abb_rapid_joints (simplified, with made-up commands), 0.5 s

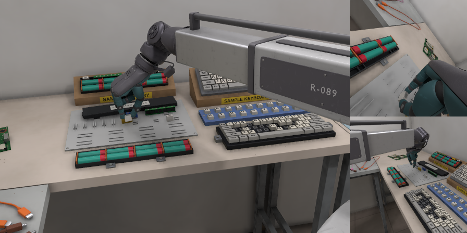R joints -8 87 219 35 -72 -83, 771 203 46, 14 -2 -99, 15 99 0, 0, tips 15 35 121, 16 64 122, 7 32 72, -8 29 65, -17 31 57. Torso joints 592. Base. Camera -117 513 494, 80 -41 -44, -47 -88 -4
MoveAbsJ [-7.8,87.3,219.3,34.9,-71.9,-83.1], v10, fine, tool0;
g_MoveTo 0.0;
Set_thumb [15.3,35.1,121.4];
Set_index [15.5,63.7,122.4];
Set_middle [7.0,31.6,72.4];
Set_ring [-8.0,28.9,65.5];
Set_little [-17.0,30.9,56.7];
Set_torso [592.2];
Set_base [0.0,0.0,0.0];

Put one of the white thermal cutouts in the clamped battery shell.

MoveAbsJ [-18.3,86.8,189.2,29.6,-61.8,-66.9], v300, fine, tool0;
Set_thumb [16.1,44.2,118.1];
Set_index [17.4,54.7,120.3];
Set_middle [7.0,32.9,69.5];
Set_ring [-8.0,28.6,63.0];
Set_little [-16.6,31.0,57.1];
Set_base [-0.1,-0.1,0.0];
